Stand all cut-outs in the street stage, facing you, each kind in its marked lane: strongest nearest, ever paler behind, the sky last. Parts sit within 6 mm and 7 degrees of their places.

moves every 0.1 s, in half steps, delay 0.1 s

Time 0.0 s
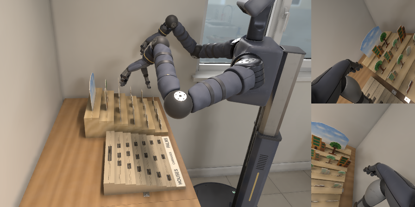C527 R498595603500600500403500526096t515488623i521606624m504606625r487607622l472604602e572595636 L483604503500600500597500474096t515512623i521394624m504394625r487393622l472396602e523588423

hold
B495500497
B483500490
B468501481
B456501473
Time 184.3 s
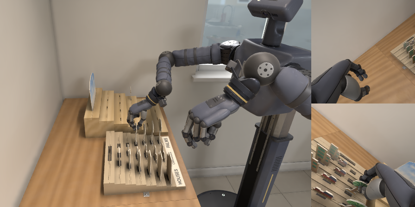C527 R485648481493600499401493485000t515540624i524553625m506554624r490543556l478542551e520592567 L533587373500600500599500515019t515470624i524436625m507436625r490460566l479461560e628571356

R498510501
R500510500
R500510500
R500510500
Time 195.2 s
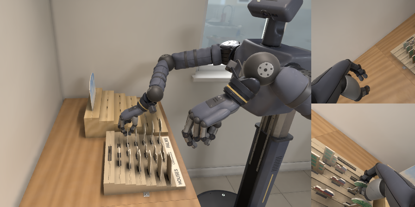C527 R476653477493600498401493488003t515538624i524555625m506556625r490543556l478542551e519595560 L533587373500600500599500515019t515470624i524436625m507436625r490460566l479461560e628571356

R504448507i500508500r500496504l500499504e495472507
R504446516502500499500r500499505l500499503e497468520
R510454542501498497500r500499503l501499505e505470545
R515464569501498497500m500501500r500501504l501499504
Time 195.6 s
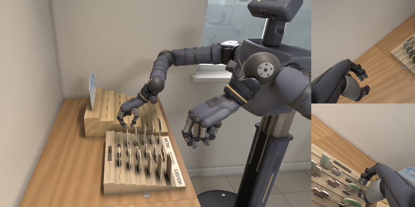C527 R476643478493600498401493488018t514531624i524563625m506563625r490541559l478540554e518589563 L533587373500600500599500515019t515470624i524436625m507436625r490460566l479461560e628571356

R521474590501498497500r500500504l501499504
R525484602t500499500l500500502
R525490606501500497500r500500502l500500501
R525494606502498495500l500500501
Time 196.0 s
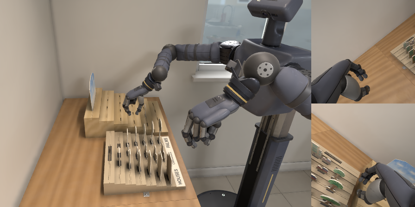C527 R481637497494600498401494487019t515530624i524564626m506564625r490541564l479539559e524585581 L533587373500600500599500515019t515470624i524436625m507436625r490460566l479461560e628571356

R524498605r500499501e561480590
R524502605r500499501e568476586
R526506605501500497500
R526508605502498495500
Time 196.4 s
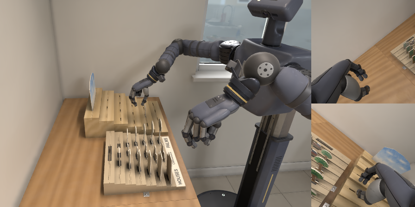C527 R486637520496600499401496486020t515529624i524564626m506564625r490540565l478539560e537581601 L533587373500600500599500515019t515470624i524436625m507436625r490460566l479461560e628571356

R523510603
R522516597
R518522576501500497500
R513530556
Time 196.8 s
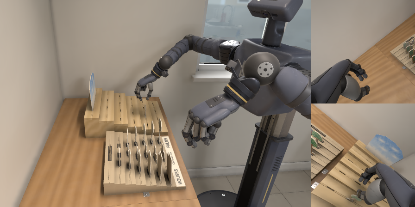C527 R492640545499600500401499485020t515529624i524564626m506564625r490540566l478539560e555577616 L533587373500600500599500515019t515470624i524436625m507436625r490460566l479461560e628571356

R506534530
R502534513
R499522503
hold
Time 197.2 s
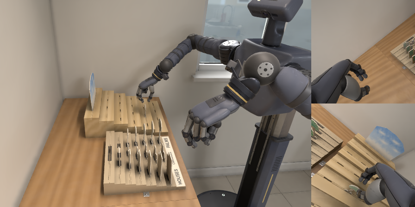C527 R493647551500600500401500485020t515529624i524564626m506564625r490540566l478539560e561576619 L533587373500600500599500515019t515470624i524436625m507436625r490460566l479461560e628571356

hold
hold
R500514500500498500500
R500530500
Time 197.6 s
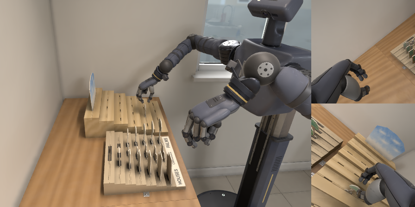C527 R493647550500600500401500485020t515529624i524564626m506564625r490540566l478539560e561576619 L533587373500600500599500515019t515470624i524436625m507436625r490460566l479461560e628571356

R500540500
R500540500t500504500i500495500m500497500
R500534500t500505500m500496500
R500524500i500494500m500496500
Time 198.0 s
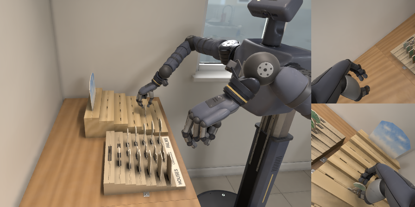C527 R493655550500600500401500484018t515530624i524563626m506563625r490540566l478539560e559578618 L533587373500600500599500515019t515470624i524436625m507436625r490460566l479461560e628571356

R500514500t500504500i500494500m500496500
Rt500504500i500494500m500496500
Rt500504500i500494499m500496500
Rt500504500i500495499m500496500
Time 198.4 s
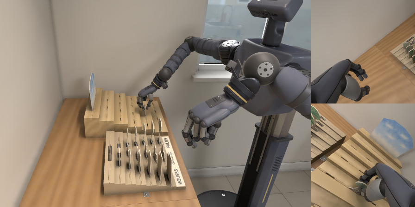C527 R493658550500600500401500484006t515536624i524555626m506558625r490540566l478539560e558579618 L533587373500600500599500515019t515470624i524436625m507436625r490460566l479461560e628571356

Rt500501500i500499500m500496500
Rt500499500m500496500
Rt500504499i499498499m500500499
Rt501511497i498495498m500498498r500500499l501500498
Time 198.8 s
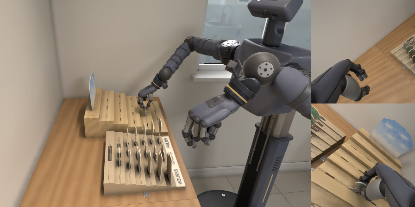C527 R493658550500600500401500484002t515537625i524553626m506553625r490540566l478539560e558579618 L533587373500600500599500515019t515470624i524436625m507436625r490460566l479461560e628571356

R501496502t502517494i498492497m500495497r500500497
R501480502t502517493i498491496m499493497l501500497
R501462497t502516494i498490496r500500497
R497454486r500500497l501500497
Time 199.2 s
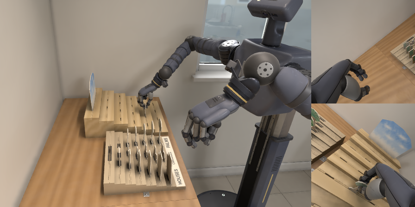C527 R493657551500600500401500484000t515540624i524552625m506553624r490540563l479539557e559579618 L533587373500600500599500515019t515470624i524436625m507436625r490460566l479461560e628571356

R490454471r500500497
R481452445r500500497l500500498
R475452423499500503500r500500497l500500498e438504462
R468452411e428508451
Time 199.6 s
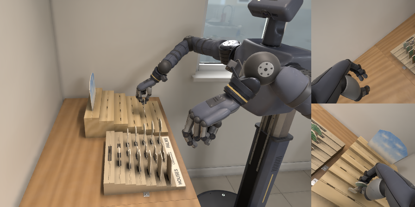C527 R490645542499600500401499484000t515539624i524552625m506553624r491540559l479539554e555579616 L533587373500600500599500515019t515470624i524436625m507436625r490460566l479461560e628571356

R467454407r499501498l500501498e426512443
R470462405500500500500e425506435
R468462406500500504500
R467464404r500501499l500501499
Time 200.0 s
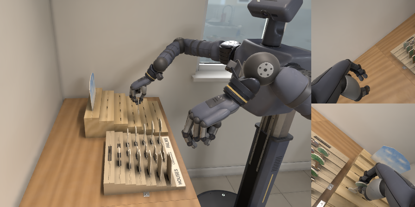C527 R483636521498600500401498484000t515539624i524552625m506553624r490540557l479540552e539580604 L533587373500600500599500515019t515470624i524436625m507436625r490460566l479461560e628571356

R466468403499500503500
R466472403
R468478402499500503500r500502499l500501499
R467486400
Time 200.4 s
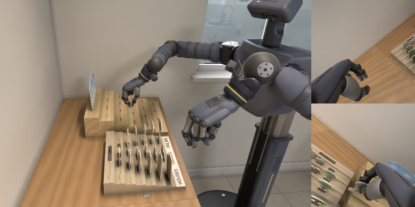C527 R476629500496600500401496484000t515539624i524552625m506553624r490541556l478541551e525581586 L533587373500600500599500515019t515470624i524436625m507436625r490460566l479461560e627572356

R466496403499500503500e464498406
R468514411499500503500
R475532423500500504500
R483554444
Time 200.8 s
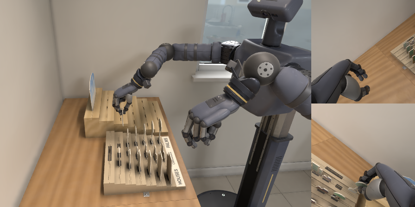C527 R469629482495600499401495484000t515539624i524552625m506553624r490543556l478542551e517581565 L533587373500600500599500515019t515470624i524436625m507436625r490460566l479461560e627571356

R487566466499500503500
R494568483
R497558495e504524489
R500546500
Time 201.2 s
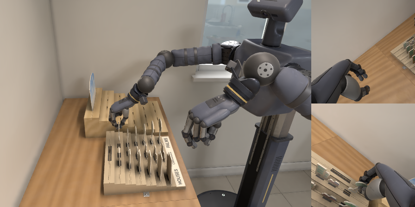C527 R466643472494600500401494484000t515539624i524552625m506553624r490543556l478542550e516588555 L533587373500600500599500515019t515470624i524436625m507436625r490460566l479461560e628571356

R500534500
R500518500
hold
R501500502
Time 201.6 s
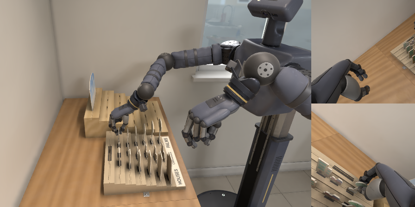C527 R466650472493600499401493484000t515539624i524552625m506553624r490543556l478542550e517591554 L533587373500600500599500515019t515470624i524436625m507436625r490460566l479461560e628571356

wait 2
R500500500
R500502500500504500500
R501506497501510502500
R501508497501512502500
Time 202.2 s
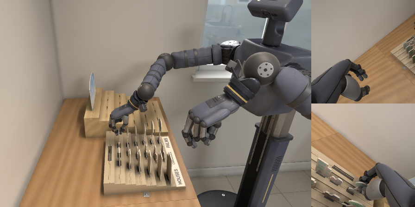C527 R466650472493600500401493486000t515539624i524552625m506553624r490543556l478542550e517591554 L533587373500600500599500515019t515470624i524436625m507436625r490460566l479461560e628571356

R502510499
R498510501
R498512501
R501512502
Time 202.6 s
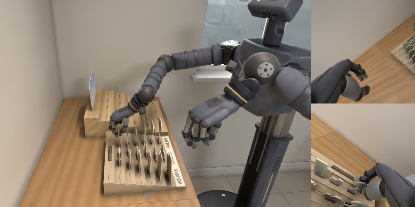C527 R466652472493600500401493490000t515539624i524552625m506553624r490543556l478542550e517593552 L533587373500600500599500515019t515470624i524436625m507436625r490460566l479461560e628571356

R503510501
R500508500
R500508500
R500506500
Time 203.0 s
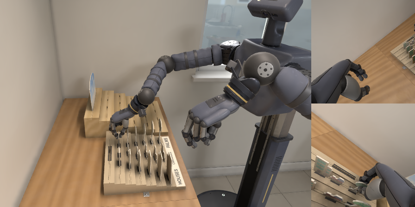C527 R466654472493600500401493490000t515539624i524552625m506553624r490543556l478542550e518594552 L533587373500600500599500515019t515470624i524436625m507436625r490460566l479461560e628571356

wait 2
R500504500t501508497i499495498m500497498
Rt499500500i500499500m500499500
Rt500499500i500502500m500502500
R500496500t500498500i500503500m500503500
R500480500t500497500i500504500m500504500
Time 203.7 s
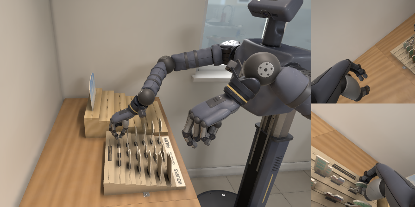C527 R466655472492600500401493490001t514537624i524552625m506554625r490543556l478542550e518595552 L533587373500600500599500515019t515470624i524436625m507436625r490460566l479461560e628571356

R499458503t501492500i500510500m500508500r500499502l500499501e494476505
R497442508t501493500m500507501r500497503l501498505e493466513
R491436518499500498500m500505501r500498506l500499504e494464519
R477430539501498497500r500499504l500500504
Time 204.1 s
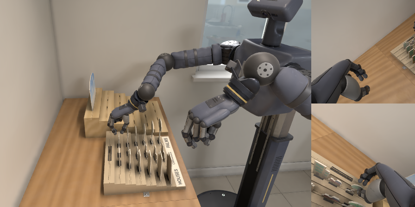C527 R466649472493600500401493490013t515532624i524560625m506560624r490542557l478541551e517590553 L533587373500600500599500515019t515470624i524436625m507436625r490460566l479461560e628571356

R463426559501498497500m501501500l501499504
R457430571499498498500i499501500r500500502
R456436576499498498500r500500502l501499503
R453440580501498497500m500501500r500500502
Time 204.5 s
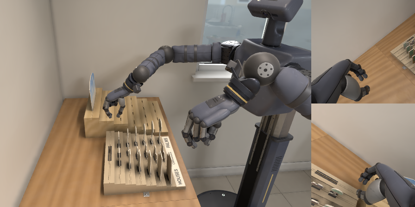C527 R459632484494600500401494489019t515529624i524564625m506564625r490540562l479539558e517583563 L533587373500600500599500515019t515470624i524436625m507436625r490460566l479461560e628571356

R451444581501498497500r500500502e512470546
R449448582499498498500r500500502e514472545 Le499500503
R450450583499498498500r500500502e514476540
R449454586e508480529
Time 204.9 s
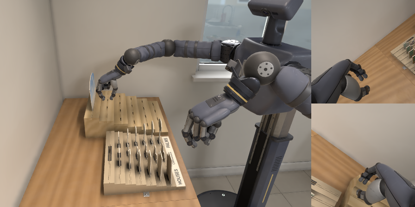C527 R449619501496600500401496488020t515529624i523564625m506564625r490540565l479539559e519576573 L533587373500600500599500515019t515470624i524436625m507436625r490460566l479461560e628570356

R447452585501498497500e510478524
R448458584
R448458584
R448464589499498498500
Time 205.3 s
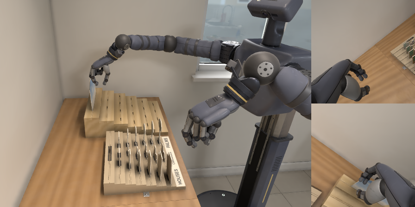C527 R437609520498600500401498486020t515529624i523564625m506564625r490540566l479539559e521572578 L533587373500600500599500515019t515470624i524436625m507436625r490460566l479461560e627571356

R447466590
R448476587502498499500
R449486582502498499500
R459500565
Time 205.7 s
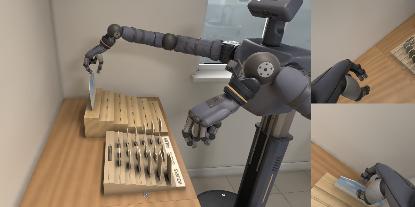C527 R426602540499600500401499485020t515529624i523564625m506564625r490540566l479539559e521570578 L533587373500600500599500515019t515470624i524436625m507436625r490460566l479461560e627571356

R472516548
R486528525
R495532512
R499522503
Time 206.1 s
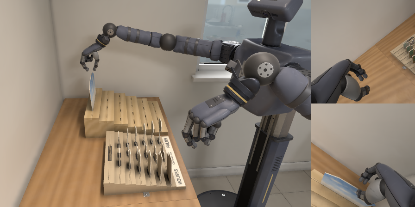C527 R419605550500600500401500484020t515529624i523564625m506564625r490540566l479539559e519570574 L533587373500600500599500515019t515470624i524436625m507436625r490460566l479461560e627571356

R498508501500500500500
hold
R502498499
R502498499
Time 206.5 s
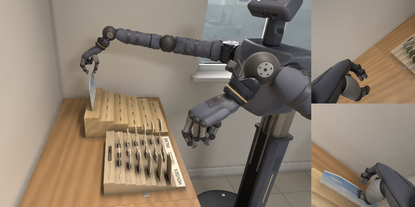C527 R419608551500600500401500484020t515529624i523564625m506564625r490540566l479539559e519572574 L533587373500600500599500515019t515470624i524436625m507436625r490460566l479461560e627571356

R500502500
R500514500
R500528500e501506506
R500538500
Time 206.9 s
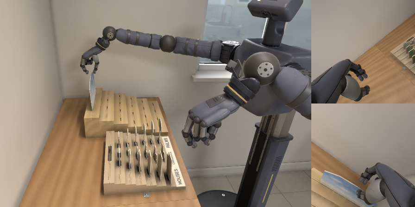C527 R419608550500600500401500484020t515529624i523564625m506564625r490540566l479539559e520572574 L533587373500600500599500515019t515470624i524436625m507436625r490460566l479461560e627571356

R501538502t500504500i500496500m500496500
R501534502t500505500i500495500m500495500
R500524500i500495500m500495500
R502514499t500504500i500495500m500495500
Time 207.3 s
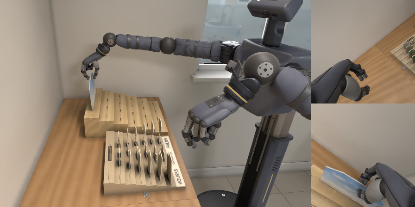C527 R419617551500600500401500484014t515532624i523561625m506561625r490540566l479539559e520575575 L533587373500600500599500515019t515470624i524436625m507436625r490460566l479461560e627571356

Rt500504500i500495500m500495500
R500500500t500504500i500495500m500495500
Rt500504500i500495500m500495500
Rt500504500i500495500m500495500
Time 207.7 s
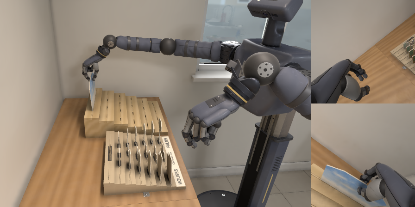C527 R419619551500600500401500484003t515537624i523555626m506555625r490540566l479539559e520576575 L533587373500600500599500515019t515470624i524436625m507436625r490460566l479461560e627571356

Rt500502499i500498499m500499499
Rt501509497i499496498m499497498r500500498l500500499
Rt501516494i498494497m499494496r500500497l500500497
R500496500t502517493i498493497m499493496
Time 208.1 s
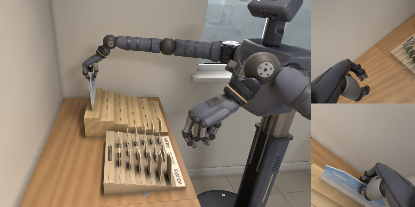C527 R419619550500600500401500484000t515538624i524553625m506553625r490540565l479539559e520576575 L533587373500600500599500515019t515470624i524436625m507436625r490460566l479461560e627571356

R500478500i498491497m499492496r500500497l501500497
R501460497r500500497
R507454487t502515494m500492496l501501498
R514458470t502516494r500500497l500500498
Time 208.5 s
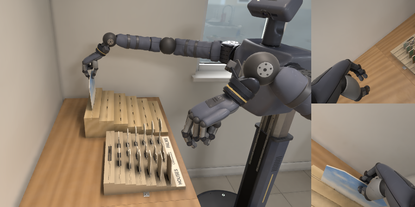C527 R419615550500600500401500484000t515540624i523552626m505553625r490540561l479539555e520574575 L533587373500600500599500515019t515470624i524436625m507436625r490460566l479461560e627571356

R525468443501500502500
R535480415i498492496r500501497l500500498
R543492400e503496501
R544498397498500501500e499496494
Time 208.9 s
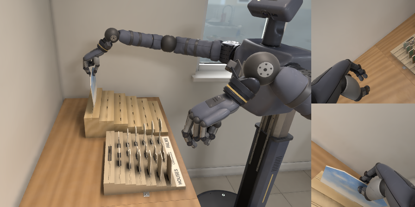C527 R424608538499600500401499484000t515539624i523552626m507552625r491540558l479539553e520572576 L533587373500600500599500515019t515470624i524436625m507436625r490460566l479461560e627571356

R544504397499500503500r499501499l500501499e492498484
R542508398499500503500e490500476
R542510398e488500468
R542512398498500501500r500501499l500501499
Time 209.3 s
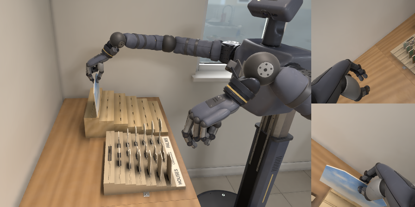C527 R434609516497600500401497484000t515539624i523552625m507552625r490541557l479541552e519572573 L533587373500600500599500515019t515470624i524436625m507436625r490460566l479461560e627571356

R544514397
R544516397
R542518398499500503500e489506447
R542520401e489500443
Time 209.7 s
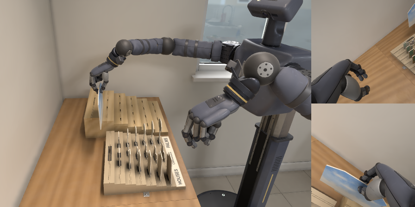C527 R443612493496600499401496484000t515539624i523552625m507552625r490542556l478542551e516573563 L533587373500600500599500515019t515470624i524436625m507436625r490460566l479461560e627571356

R542522401
R543524402501500502500
R542528405499498503500
R537532414499500503500
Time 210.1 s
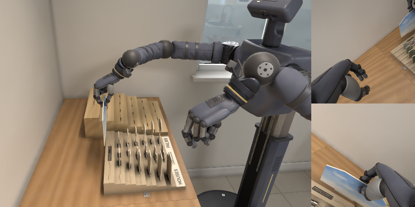C527 R452617472494600499401494484000t515539624i523552625m507552625r490542556l478542551e514574549 L533587373500600500599500515019t515470624i524436625m507436625r490460566l479461560e627572356

R527534435
R518534455
R511534477e503514480
R504530494e502508495
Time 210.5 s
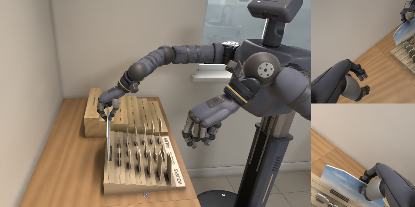C527 R459624456493600499401493485000t515539624i523552625m507552625r490542556l478542551e515579537 L533587372500600500599500515019t515470624i524436625m507436625r490460566l479461560e627572356

R501520502
hold
hold
hold
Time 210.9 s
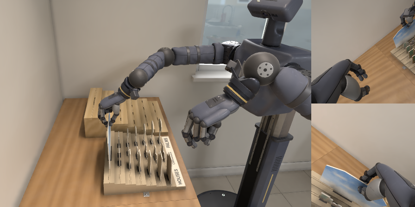C527 R459629456493600499401493485000t515539624i523552625m507552625r490542556l478542551e515580536 L533587373500600500599500515019t515470624i524436625m507436625r490460566l479461560e627572356

hold
hold
hold
R501498502
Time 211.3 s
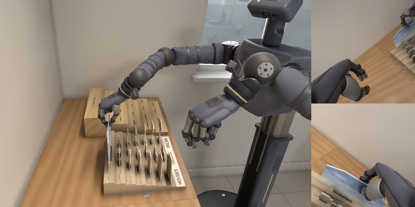C527 R459629456493600499401493484000t515539624i523552625m507552625r490542556l478542551e515580536 L533587373500600500599500515019t515470624i524436625m507436625r490460566l479461560e627572356

hold
R500498500
hold
hold
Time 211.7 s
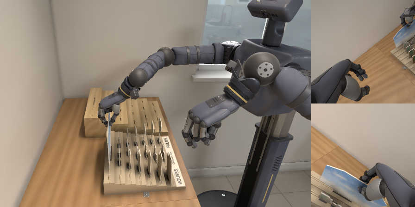C527 R459629456493600499401493485000t515539624i523552625m507552625r490542556l478542551e515580537 L533587373500600500599500515019t515470624i524436625m507436625r490460566l479461560e627572356

R500502500501500502500
R503506501
R503510501501498502500
R500510500
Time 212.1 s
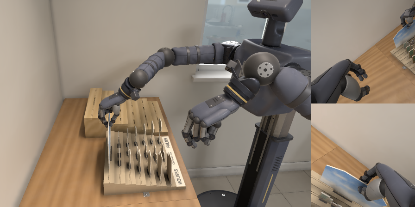C527 R459629456493600499402493484000t515539624i523552625m507552625r490542556l478542551e515580537 L533587373500600500599500515019t515470624i524436625m507436625r490460566l479461560e627572356

R500510500
R500510500
R501512502
R500516500
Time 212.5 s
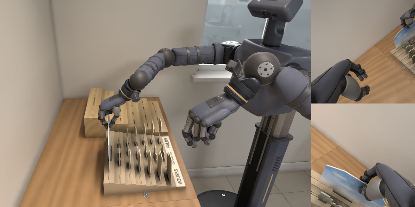C527 R459631456492600499402492484000t515539624i523552625m507552625r490542556l478542551e515581537 L533587373500600500599500515019t515470624i524436625m507436625r490460566l479461560e627571356

R500518500
R500508500
hold
R501500502
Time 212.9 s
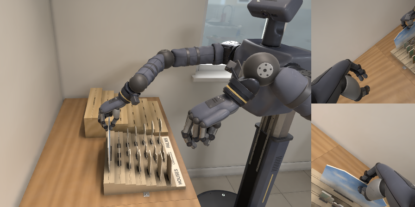C527 R459634456492600499402492484000t515539624i523552625m507552625r490542556l478542551e515583537 L533587372500600500599500515019t515470624i524436625m507436625r490460566l479461560e627572356

hold
hold
hold
hold
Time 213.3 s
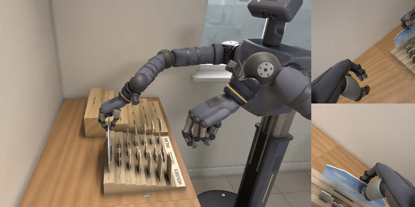C527 R459634456492600499402492484000t515539624i523552625m507552625r490542556l478542551e515583537 L533587373500600500599500515019t515470624i524436625m507436625r490460566l479461560e627572356

R502500499t501508497i499496498m499496498
R502502499t501500500i500499500m500499500
R500500500t500499500i500501500m500502500
R500494500t500498500i500503500m500503500
R500478500t500497500i500504500m500504500
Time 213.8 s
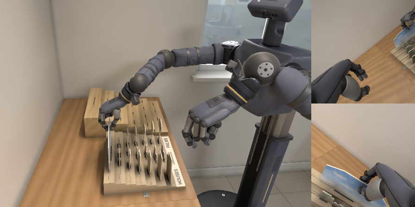C527 R459634456492600499402492484001t515537624i524553625m506553625r490542556l478542551e515583536 L533587373500600500599500515019t515470624i524436625m507436625r490460566l479461560e627571356

R499460503t500492500i500509500m500509500r500499502l500499501
R501448506t500494500i500509500m500508500r500497503l501497503
R503444510499500498500t500496500i500506500m500506500r500499506l501498505
R505446529r500499504e496470527
